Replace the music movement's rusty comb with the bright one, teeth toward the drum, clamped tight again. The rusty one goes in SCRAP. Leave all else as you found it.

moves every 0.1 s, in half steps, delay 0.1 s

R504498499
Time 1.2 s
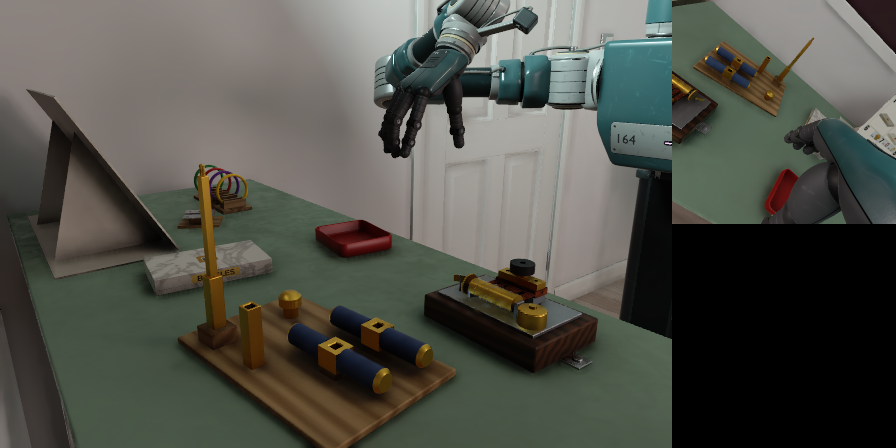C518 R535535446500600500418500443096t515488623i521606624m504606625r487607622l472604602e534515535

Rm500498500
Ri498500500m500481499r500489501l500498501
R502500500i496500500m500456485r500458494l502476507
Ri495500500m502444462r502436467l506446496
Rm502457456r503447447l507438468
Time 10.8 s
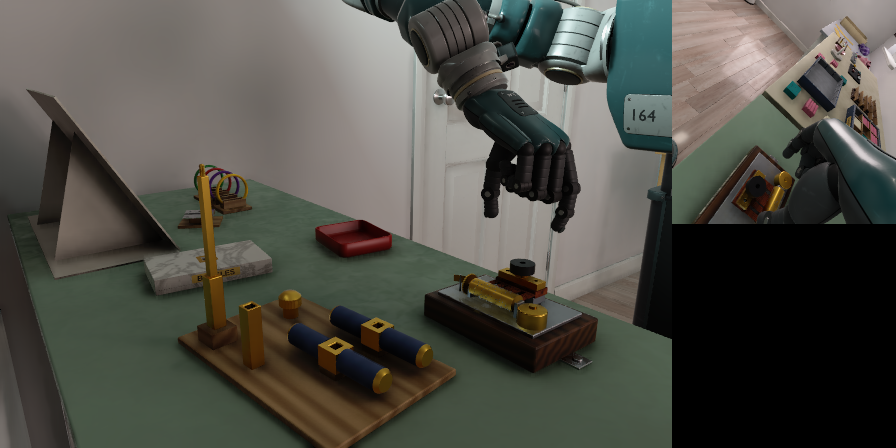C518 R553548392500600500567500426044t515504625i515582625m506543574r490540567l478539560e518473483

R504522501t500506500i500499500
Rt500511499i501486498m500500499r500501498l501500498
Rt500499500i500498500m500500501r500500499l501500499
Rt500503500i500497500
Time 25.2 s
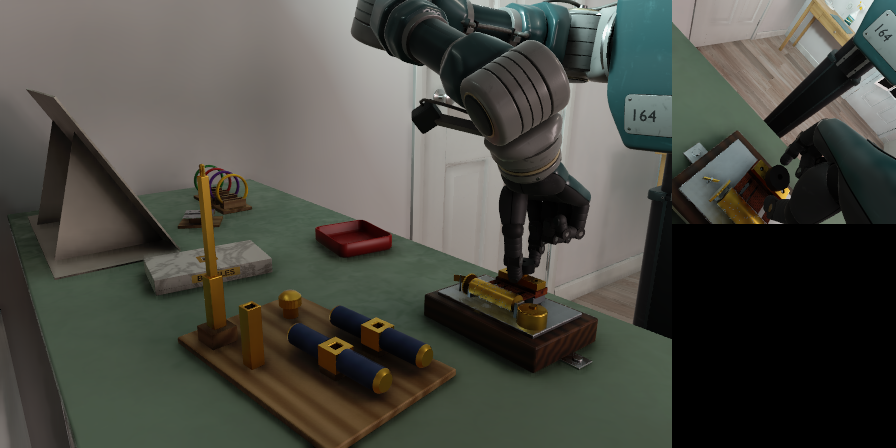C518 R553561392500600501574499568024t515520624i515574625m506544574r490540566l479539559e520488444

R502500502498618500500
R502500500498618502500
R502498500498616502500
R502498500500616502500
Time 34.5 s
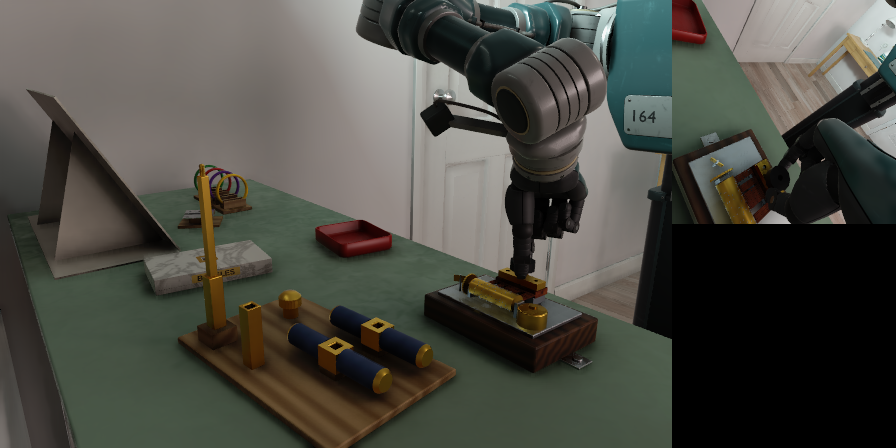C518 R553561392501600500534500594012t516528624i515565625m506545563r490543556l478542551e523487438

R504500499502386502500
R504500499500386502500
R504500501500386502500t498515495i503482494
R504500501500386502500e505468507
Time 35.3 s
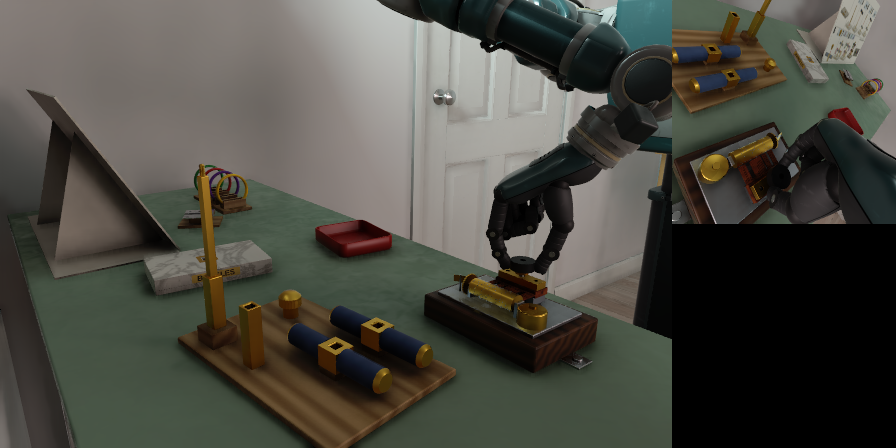C518 R553561392500600501405500533011t515530624i516566625m506545563r489543556l478542551e526477436

R502500498500386500500
R502500498500386500500
R502500498500386500500t500510498i502488497e474484611
R502500500498386500500t500505499i501493499
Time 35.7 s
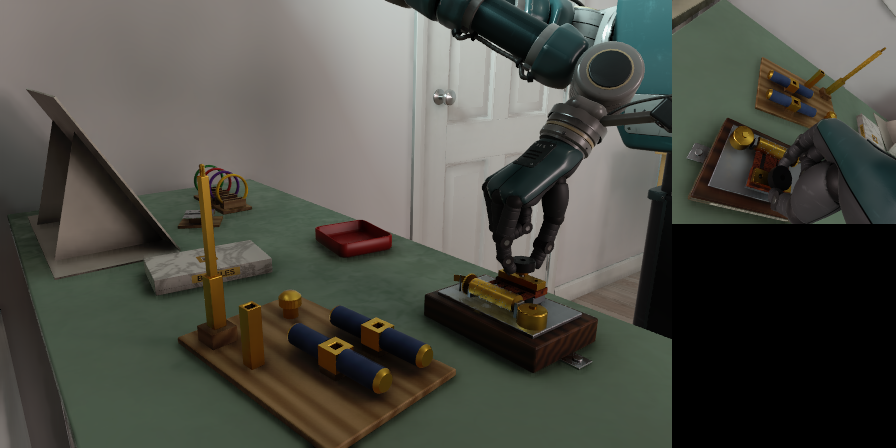C518 R553561392500600501410501455011t513529624i516566625m506545563r489543556l478542551e522472451

R502500500500386500500t501507499r500501500e489486616
R502500500500388500500t501508498
R502500500500402500500t501510498i501490498e505482568
R502500500500422498500t500509498i501491498e503494543
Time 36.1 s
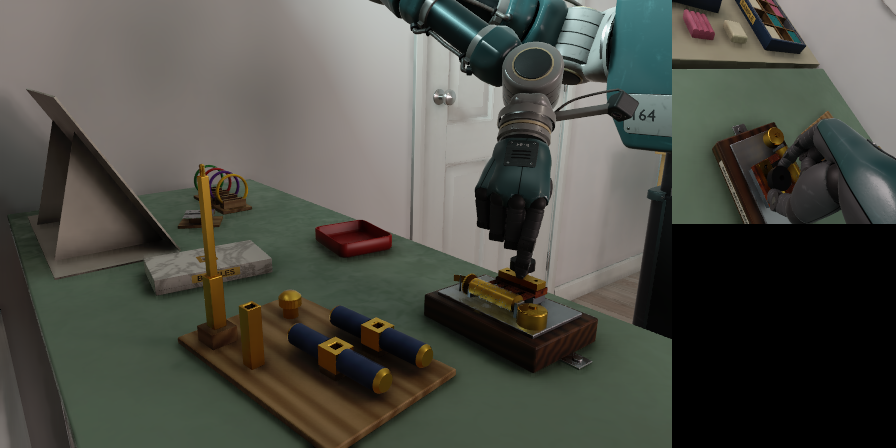C518 R553561392500600501469501405012t514528624i516566625m506545563r490543556l478542550e520468472

R502500498498462498500t500503499i501496499e495518528
R502500498498502500500t499499500i501500500e486542524
R504500501500544500500t499499500i500502500
R504500501502576500500t500498500i500502500
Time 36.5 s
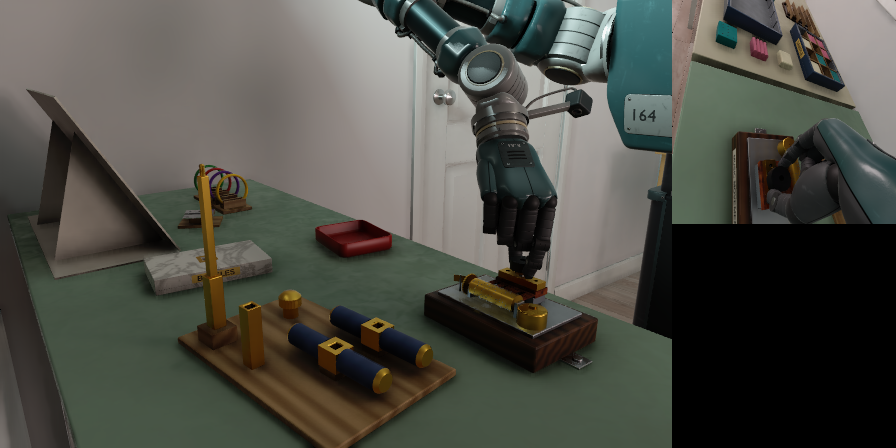C518 R553561392500600500500500400013t514527624i516566625m506545563r490543556l478542550e519470479

R504500499500600500500t500497500i499502500
R505500497500612502500t501494500i500505500m500500501r500499501l500500501e496526400
R505500497500618502500m500499505r500498503l500499503
R505500497500618502500i500503500m500498507r501496505l501497504e519506371
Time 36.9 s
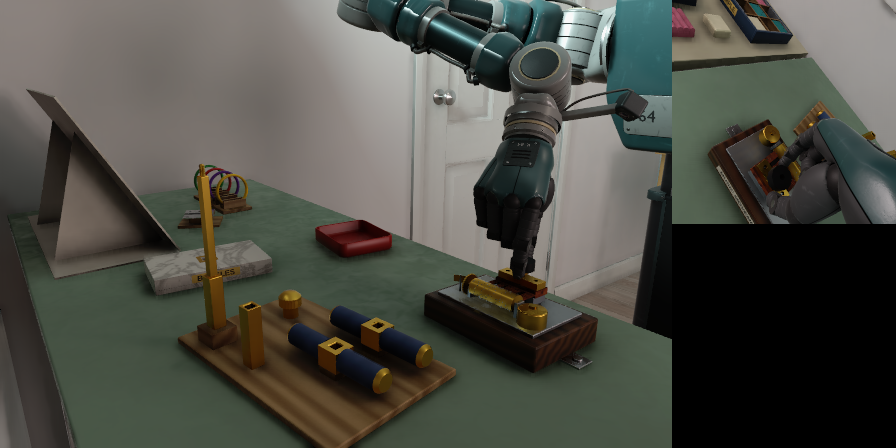C518 R553561392501600501441501420018t514524624i515570625m506545563r490543556l478542551e516479469

R504500499500618502500m500499509r500498506l500499504e530504377
R506498501502618502500l501499503e537502388
R506498501502618500500m500501504e533510410
R504498501502618500500r500500502l500500502e534496427
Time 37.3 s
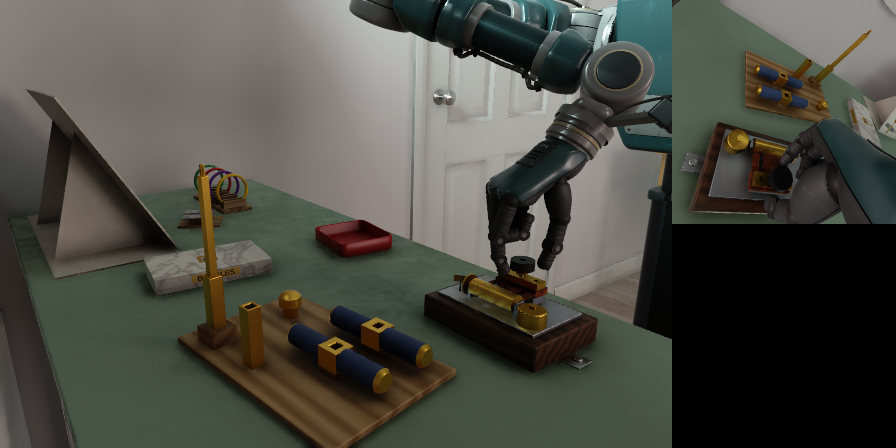C518 R553561392501600500401501489022t514521624i515573625m506543572r490540562l478540555e521481445

R504500501502620500500m500500501r500500502l500500502e529494444
R504498499502620500500m500500501r500500502e530486454
R504500499500618500500r500500502l501500502e517500472
R502498498500616500500
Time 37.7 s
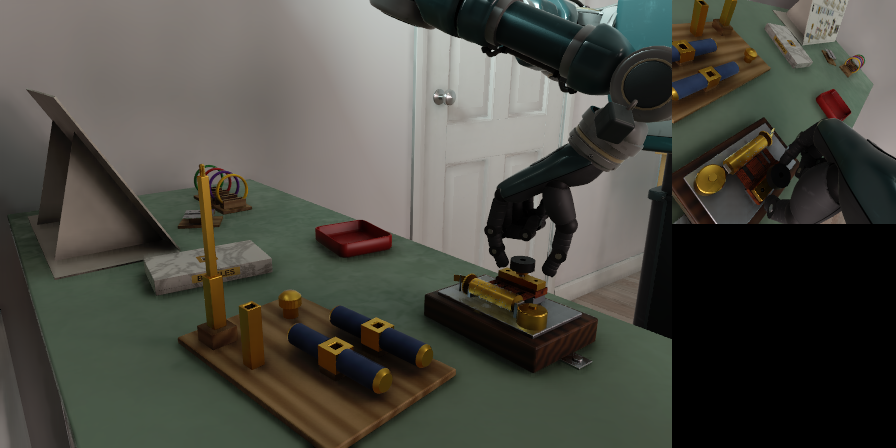C518 R553561392501600500425500566022t514521624i515573625m506543574r490540565l478539558e527480433

R502500500500616500500
R500500500500618500500l500500501
R500500500500618500500e479518531
R502498500500618500500
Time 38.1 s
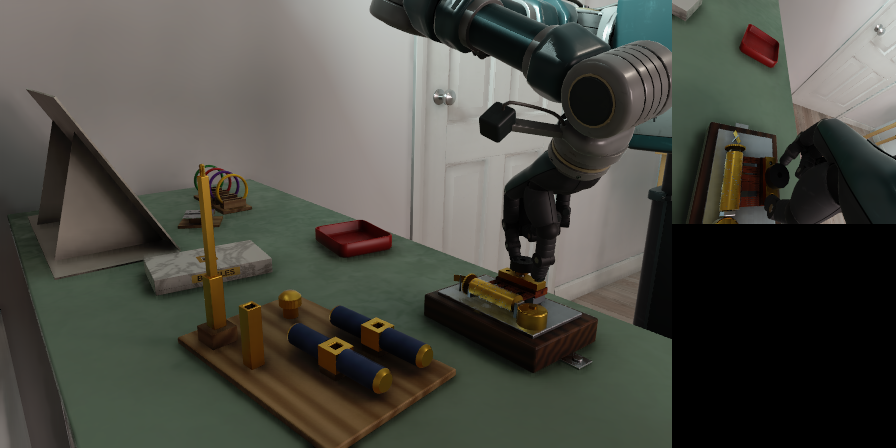C518 R553561392500600500498500600022t514521624i515573625m506544574r490540566l479539559e526484434

R502498500500616500500
R502500500500616500500
R500500502500616500500
R500500502498614500500t501502500i500498500
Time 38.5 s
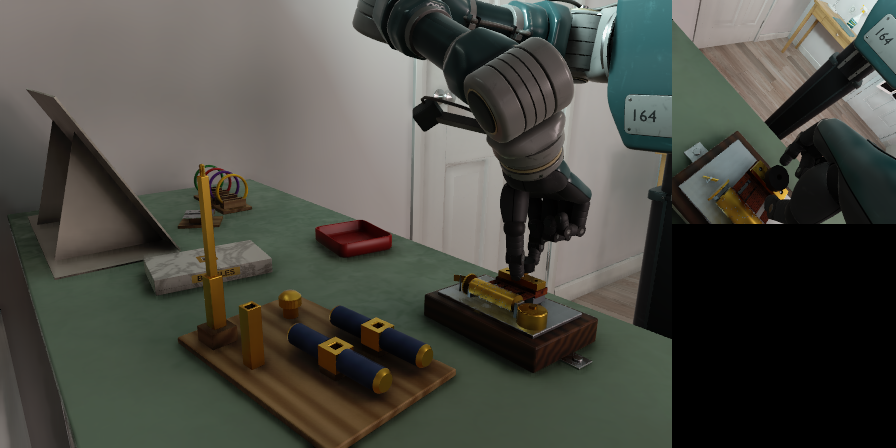C518 R553561392500600501572500569022t514521624i515573625m506544574r490540566l478539559e520486445

R502498500498596500500t501507500i500492500
R504498499498570500500t501505500i500494500
R504498499500538500500t500505499i500495499m500500499r500500499l500500499
Rt500511498i501489497m500500497r500500497l500500498
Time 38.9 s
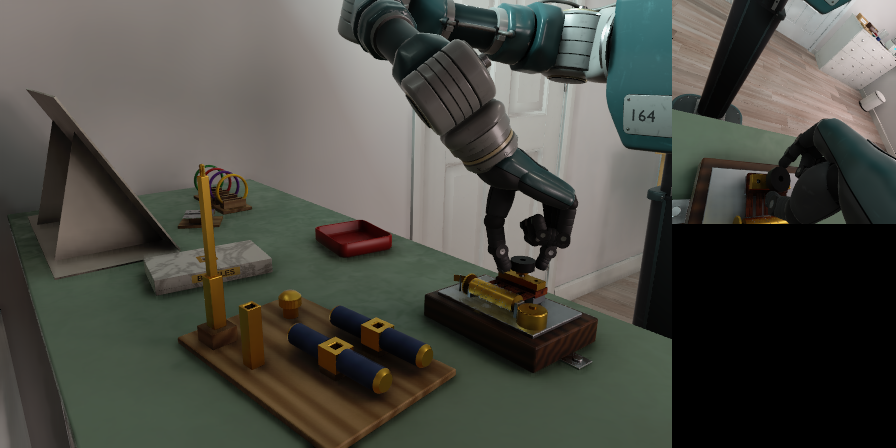C518 R553561392500600501600500509015t515525624i515567626m506544574r490540566l478539559e516486460

Rt501518496i502484495l501500497
Rt502518495i502484495m500500497r500500497
Rt502518495m500500497r500500497l501501498
Ri502484495m500500497l501501498
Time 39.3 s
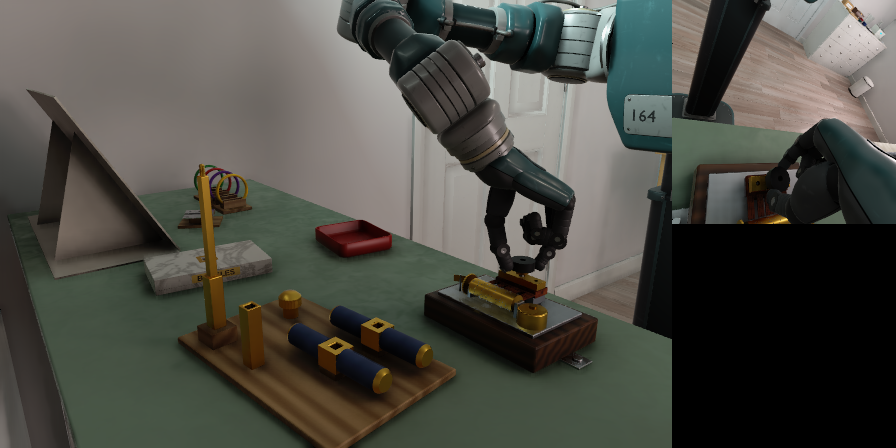C518 R553561392501600501600499503011t515527624i516564625m507544571r490540563l479539557e516485462

R504500501500490502500m500500497r500500497l500500498
R504500501500468502500m500500497r500500497l500500498
R504500499500440500500
R504500499500412500500m500500497r500501497l500501498
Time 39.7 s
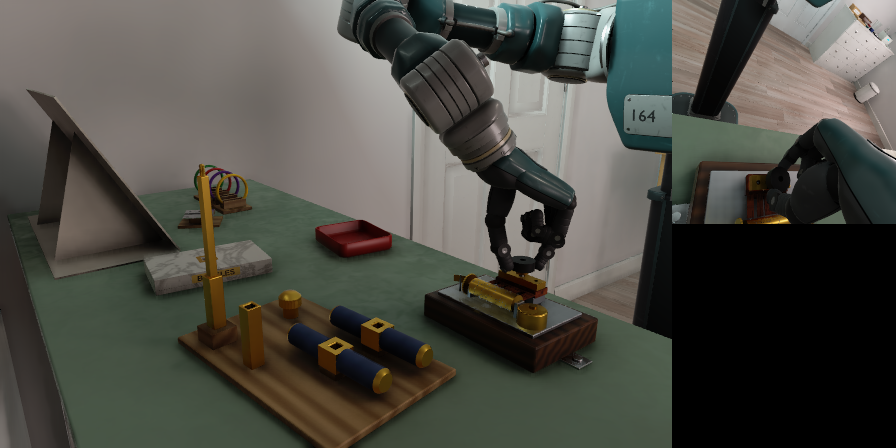C518 R553561392500600500599500512011t515528624i515564625m507544567r490540560l479540554e516486460

R504500499500394500500
R504500501502388500500
R504500501502386500500m500501498r500501499l500501498
R504500501500386502500
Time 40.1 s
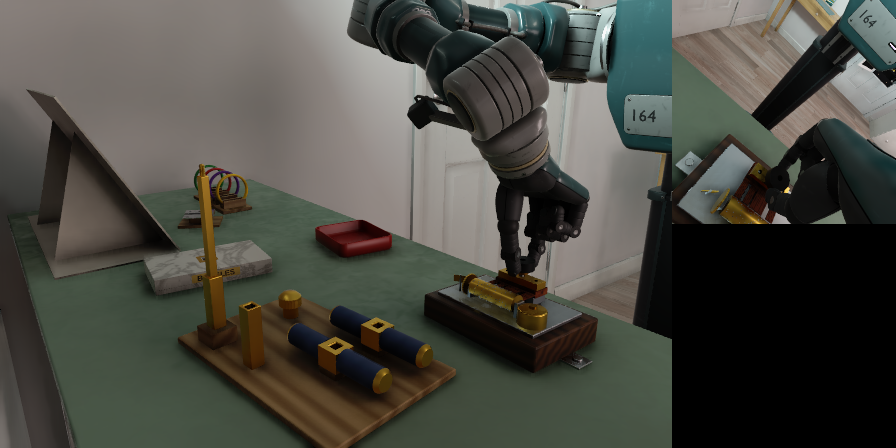C518 R553561392500600500570499572011t516528624i515564625m507544564r490541557l478541552e520487445

R504500501500386502500e529484446
R504500499500386502500t499517495r499501499
R504502499502386502500
R504502499500384500500
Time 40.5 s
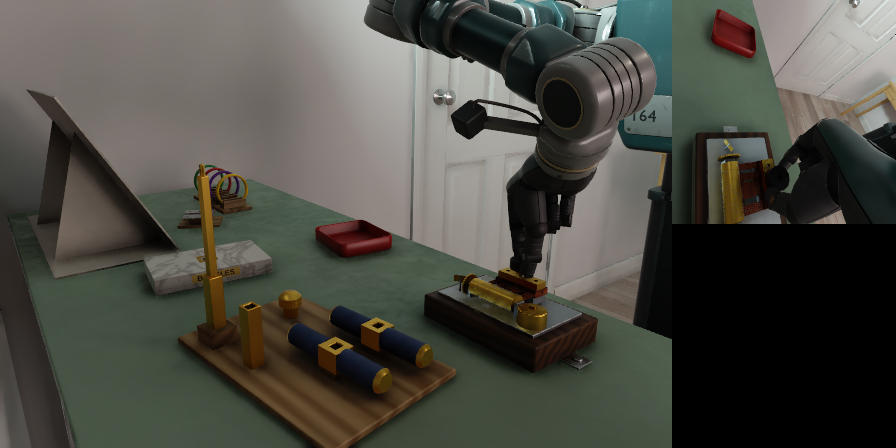C518 R553561392500600500498500600011t517528624i515564625m507545563r490542556l478542551e525485434

R504502499500384500500
R504502499500386500500e505468505
R504500499500386502500t497516496i503483495r500501500
R505500497500386500500
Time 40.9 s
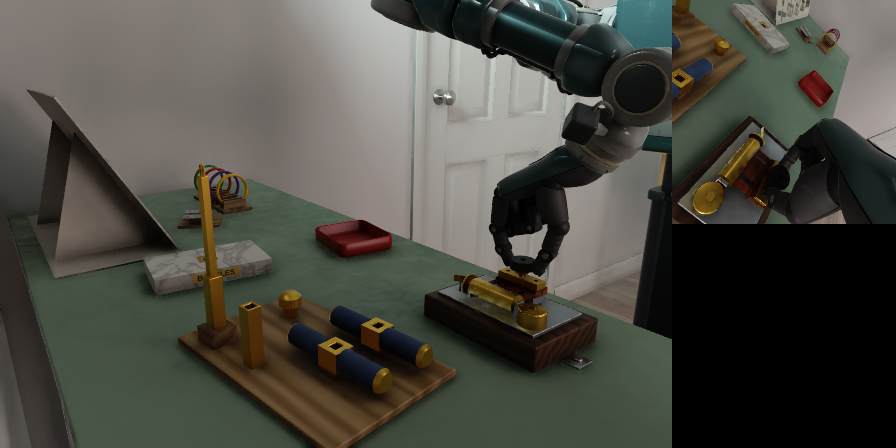C518 R553561392500600501427500568011t517529624i515565625m507545563r489542556l478542551e527480433

R504502499500384500500
R502502498500384500500
R502502500500386500500t501515495i503481494
R502502498500386498500e474476597
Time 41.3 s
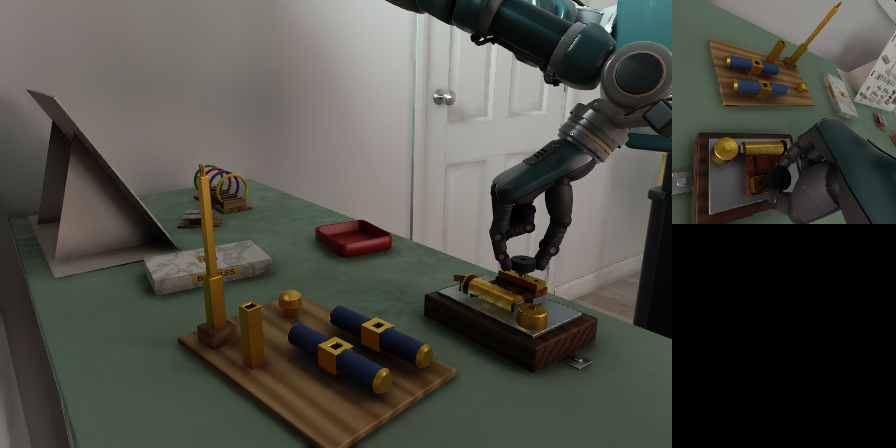C518 R553560392500600501400500495011t513529624i515566625m507545563r490543556l478542551e525474441

R502502500500386498500
R504502501498384498500t503516495i502483494e480488622
R504502501498392500500
R504500501498408500500e488514599
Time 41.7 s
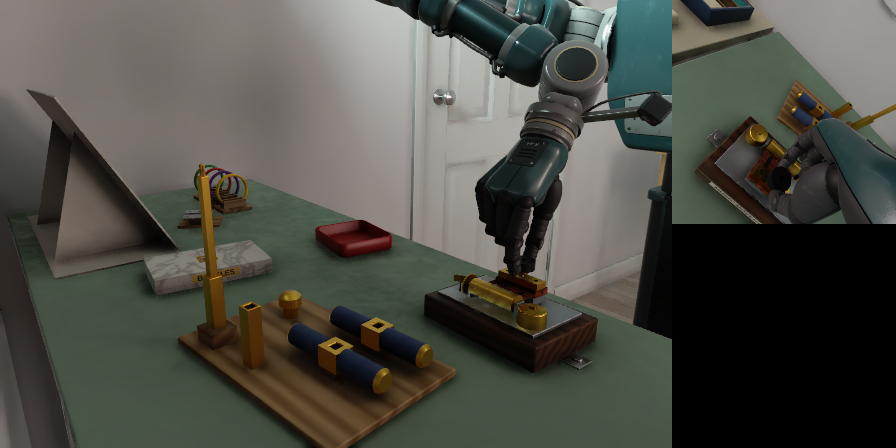C518 R553561392500600502433501426011t512528624i515564625m507545563r490543556l478542551e520470462

R504500501498430498500e487530581
R502498500498454498500e491530555
R504494501498472498500
R504490499500488500500
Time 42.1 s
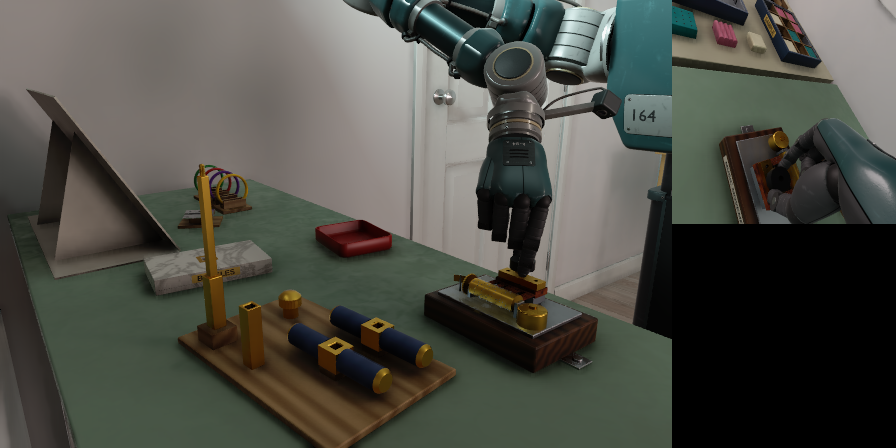C518 R553560392500600501478501402012t514528624i515564625m507545563r490543556l478542551e518473477

R504490499
R504494501500500500500
R502498500
hold
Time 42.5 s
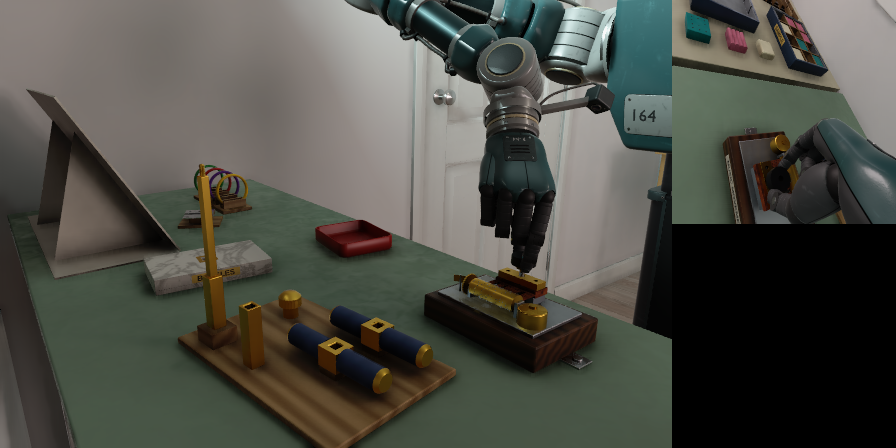C518 R553559392500600501484501401012t514528624i515564625m507545563r490543556l478542551e518472479

hold
hold
R490488513500520500500
R473478526500542500500t503517495i503484495
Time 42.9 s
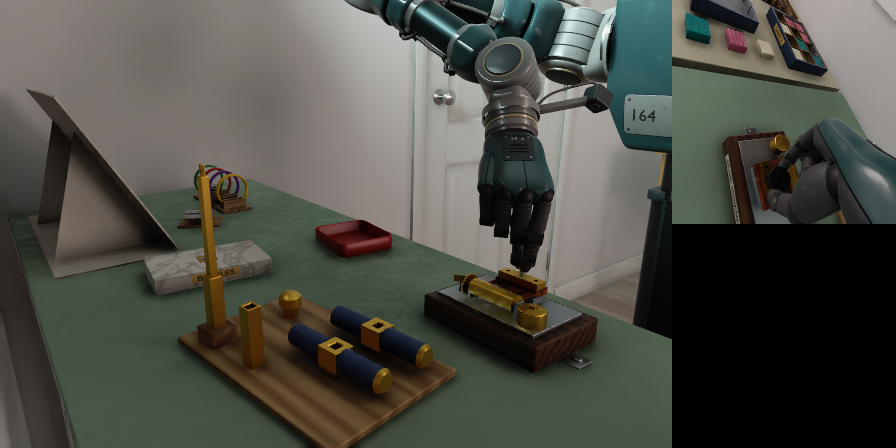C518 R553559392500600501483501401012t514528624i515564625m507545563r490543556l478542551e518472479

R454478543498566500500
R443488553500582500500
R437498561500590500500e500512526
R436502558500592502500e500506510
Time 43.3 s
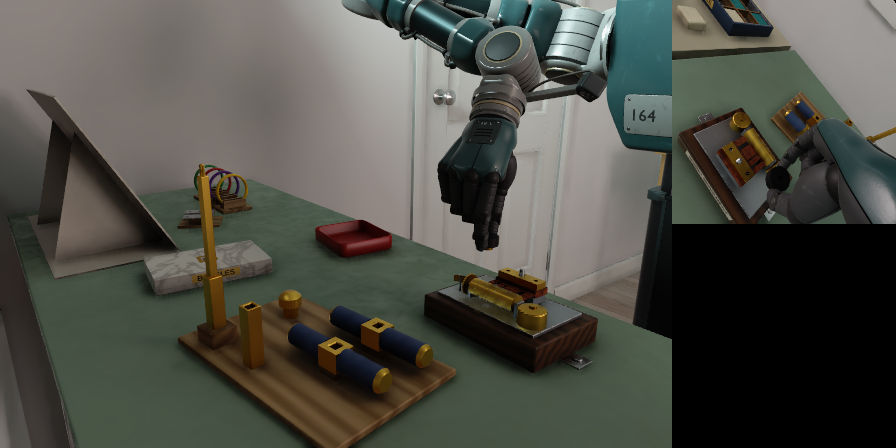C518 R542555402501600500439500421012t515528624i516564625m507545563r490543556l478542551e518474487

R438516559502592502500e497510495
R440534555502586500500e492522489
R455560541502566500500
R471580528502542500500
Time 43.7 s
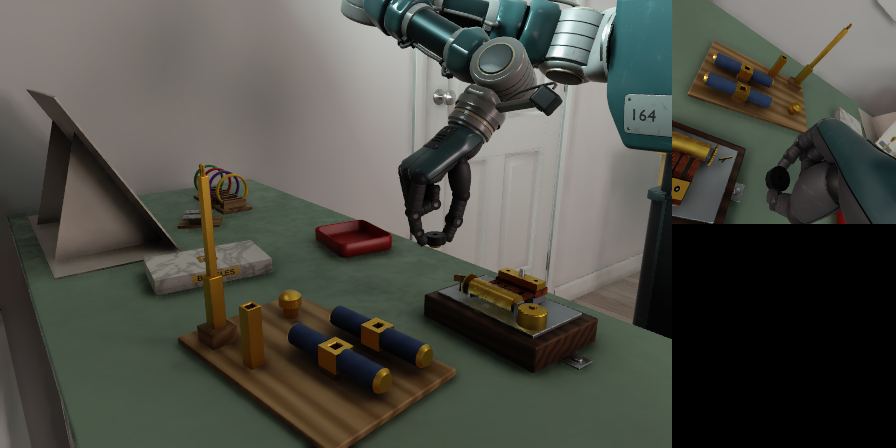C518 R530560413501600499405500470012t515528624i516564625m507545563r490543556l478542551e518476487

R488578512502520502500
R497562506502508502500t501513497i501488497
R502542500t500505499i500496499
R502528500t500499500i500501500
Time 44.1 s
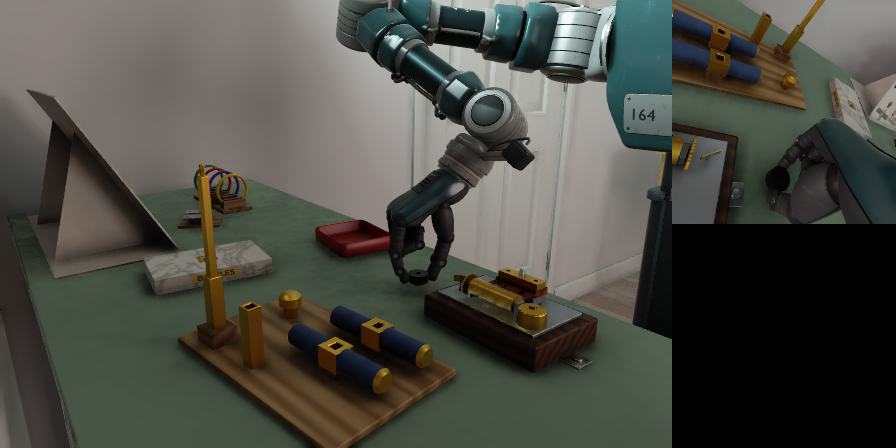C518 R527574415500600500401500484012t515528624i515565625m507545563r490543556l478542551e515486482

R502514500500500500500t500498500
Rt500498500i501501500
Rt500498500i500502500
Rt500494500i500506500m500500502r500499501l500499501
Rt500492500i499509500m500499506r500498504
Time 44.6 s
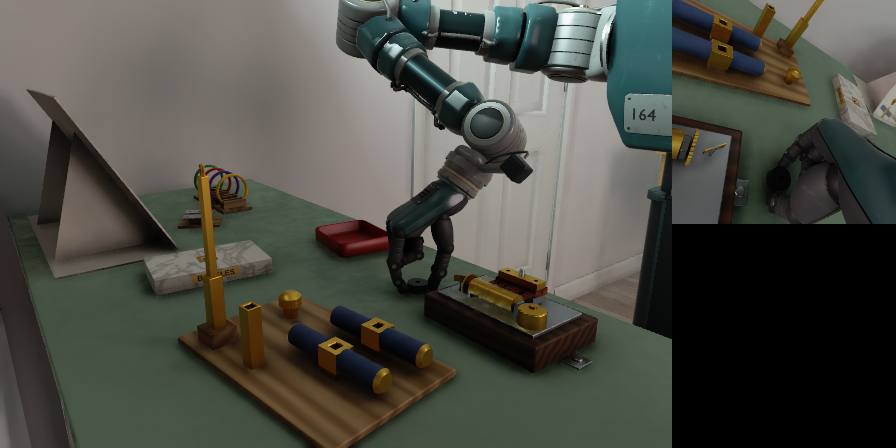C518 R527577416500600500401500484015t515525624i516567625m507545563r490543556l478542551e514488481

Rt500491500i499510500r500499504l501498505
Ri499508500m499500506r500499507l501499504
R504488499t501494500i500509500m499500506l501499506
R504468499t500492500i500513499r500499505
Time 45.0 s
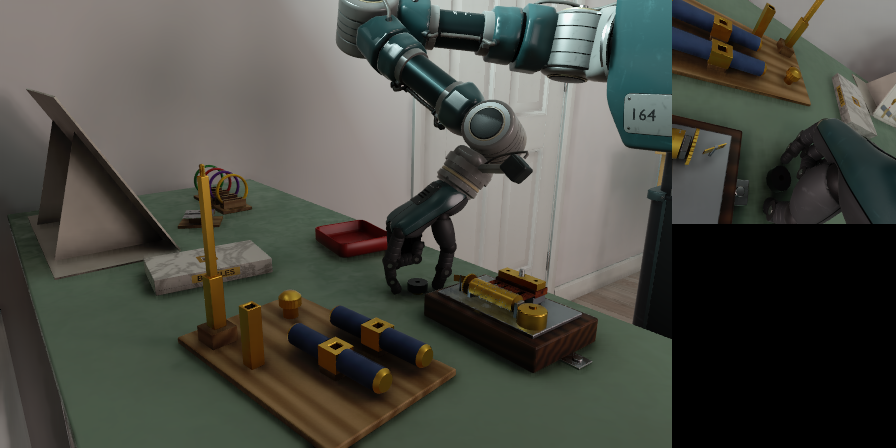C518 R527577416500600500401500484028t515517624i515577625m507544569r490541561l478540555e514488481

R505442497500504500500t500491500i500511500r500500502l500499504
R511422494500508500500i500505500r500500502l500500502e511452508
R524418480498526500500i500500501m500500501e511446467
R545428461500550500500e506458414
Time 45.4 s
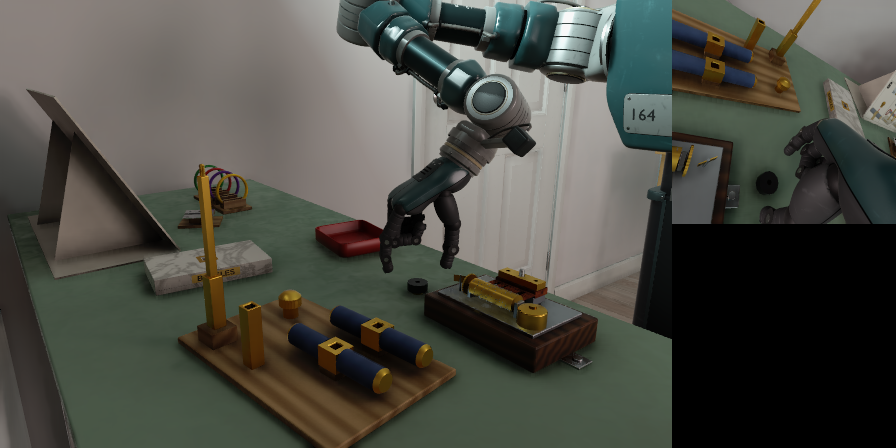C518 R527567415500600500401500487043t515508624i515589625m506544574r490540565l478539559e516482483

R564450444500572500500e511478362
R575474435502586500500i500499500e527478334
R580492434500592498500e547470337
R580498434500594500500e556478355
